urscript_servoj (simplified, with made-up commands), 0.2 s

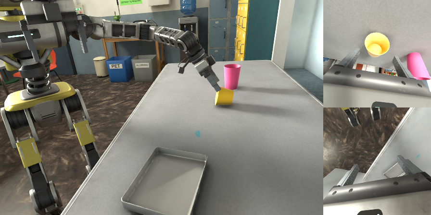R joints 112 0 -85 76 -70 100 -101, 397 74 1043, 0 0 -100, 0 100 0, 110. L joints 13 80 -19 89 53 -64 56, 448 605 831, 38 40 -83, -72 70 0, 95. Torso joints 330. Camera 1009 -10 1122, -77 47 -42, 55 83 -8
right: servoj([1.9517, -0.0055, -1.4777, 1.3292, -1.2180, 1.7415, -1.7580])
right: rq_move(0)
left: servoj([0.2334, 1.4032, -0.3232, 1.5583, 0.9317, -1.1173, 0.9707])
left: rq_move(35)
set_torso([0.330])

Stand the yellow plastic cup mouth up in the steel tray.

left: servoj([0.2354, 1.3996, -0.3238, 1.5587, 0.9227, -1.1185, 0.9783])
